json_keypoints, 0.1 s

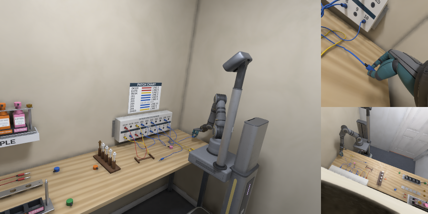R 420 -205 70, 18 12 -98, 97 -18 16, 2, tips 13 30 104, 13 51 105, 6 38 53. Base. Camera -524 1198 777, 69 -67 -26, -67 -74 11
{"arm": {"points": [398.0, -220.1, 187.1, 409.2, -203.2, 68.3, 430.1, -207.1, 71.7], "thumb": [13.1, 30.2, 104.0], "index": [12.9, 50.9, 105.5], "middle": [5.6, 37.8, 52.8]}, "base": [0.0, 0.0, 0.000]}

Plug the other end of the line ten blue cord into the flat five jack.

{"arm": {"points": [369.2, -203.0, 153.2, 364.4, -192.2, 33.4, 383.7, -197.3, 33.8], "thumb": [14.8, 46.1, 98.0], "index": [15.6, 34.4, 98.6], "middle": [5.6, 37.8, 52.7]}, "base": [0.1, 0.0, 0.000]}
